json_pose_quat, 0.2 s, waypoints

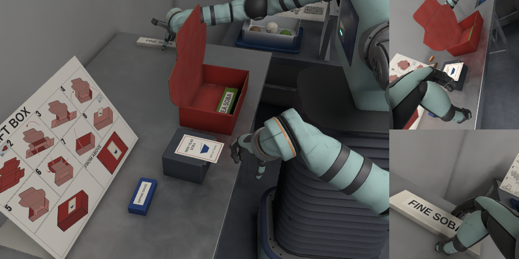R 667 -420 816, 42 -7 -91, -18 -98 0, 57, tips 13 4 104, 18 73 105, 3 75 105. L 337 360 953, 0 0 -100, -64 77 0, 49, tips 13 -9 105, 17 -70 106, 3 -70 106. Base. Camera 386 921 1556, 9 -74 -67, -99 -12 -1
{"right": {"position": [0.667, -0.420, 0.816], "rotation": [0.018, 0.972, -0.087, 0.217], "gripper": 0.057, "thumb": [0.013, 0.004, 0.104], "index": [0.018, 0.073, 0.105], "middle": [0.003, 0.075, 0.105]}, "left": {"position": [0.337, 0.360, 0.953], "rotation": [0.001, -0.341, 0.940, -0.001], "gripper": 0.049, "thumb": [0.013, -0.009, 0.105], "index": [0.017, -0.070, 0.106], "middle": [0.003, -0.070, 0.106]}, "base": [0.000, 0.000, 0.000]}

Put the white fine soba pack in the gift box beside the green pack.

{"right": {"position": [0.668, -0.420, 0.815], "rotation": [0.016, 0.972, -0.087, 0.217], "gripper": 0.048, "thumb": [0.013, 0.009, 0.104], "index": [0.018, 0.067, 0.105], "middle": [0.003, 0.070, 0.105]}}
